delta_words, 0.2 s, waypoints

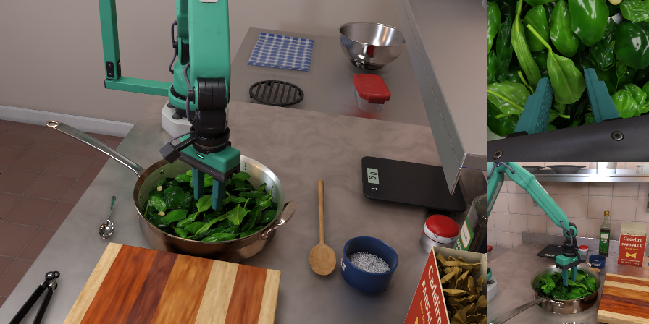R -31 596 768, 0 100 0, -79 0 61, 36. Camera 659, 3 55 83, 100 -6 0

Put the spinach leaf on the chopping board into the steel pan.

R down 4 tipaway 0 open 13
